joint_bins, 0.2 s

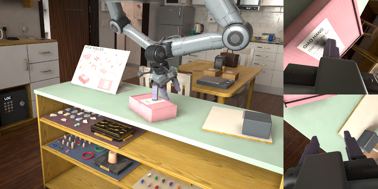R joints 27 37 -113 124 -68 -105 100, 109 -178 170, 48 -10 -87, 85 -20 49, 60. L joints 36 24 -93 87 -53 -13 80, 182 -5 85, -40 -39 -83, -73 -42 54, 0. Torso joints 647. Base. Camera -761 -889 509, 66 69 -30, 73 -68 4

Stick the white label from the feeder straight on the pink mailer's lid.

132 130 123 130 129 129 130 162 127 134 129 142 126 123 134 0 127 128 128 128
